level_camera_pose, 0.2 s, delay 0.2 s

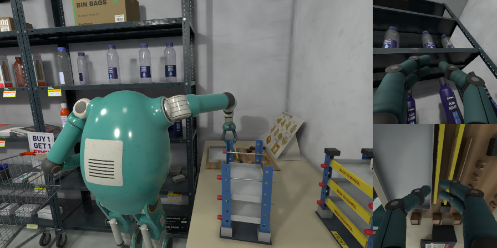R 287 442 1376, 2 99 -13, 100 -3 -1, 13, tips 0 -16 145, 12 14 147, -12 14 146. L -431 219 1315, 39 -83 40, 91 27 -33, 13, tips 0 15 145, 12 -15 146, -12 -15 146. Base. Camera 539, -1 21 98, 100 3 0
R572611594502599487600497499013t500500500i500500500m500500500 L392555579539417540591527467013t500500500i500500500m500500500 B500500500

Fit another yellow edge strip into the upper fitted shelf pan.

R575616596499599486599500487014 Lt500499500
